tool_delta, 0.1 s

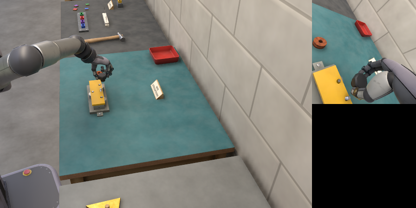R -216 730 1158, 0 100 0, 84 -1 54, 31, tips 13 17 104, 21 60 105, 5 61 105, -8 36 47. Base. Camera 830, 1 60 80, 100 -1 0

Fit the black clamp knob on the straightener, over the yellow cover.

R483479514501501491486t502522494i498488497m500489496r500500501 B500500500
